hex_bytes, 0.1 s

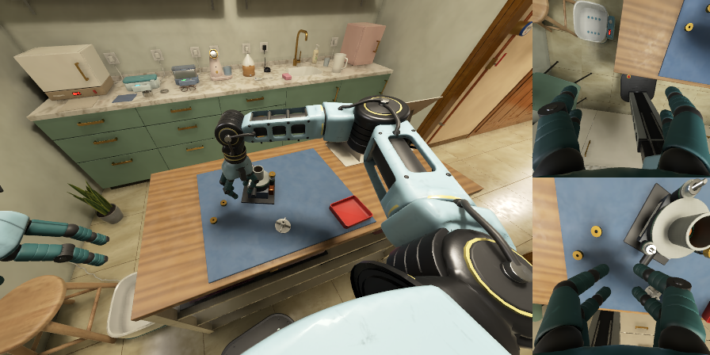R -84 444 369, -1 100 1, 89 1 45, 31, tips 18 -23 131, 19 24 131, -19 23 131, -19 -23 131. L -329 288 82, 0 100 0, 88 0 47, 112, tips 19 66 131, 19 -66 131, -19 -66 131, -19 66 131. Base. Head -28 47. Camera 584, 0 73 69, 100 0 0

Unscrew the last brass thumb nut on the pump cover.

81D9347BD7FA7FA7CDB9E8008008008008008008008008008008008008018047FF800800800000800800800800800800800800800800800800800800800800800
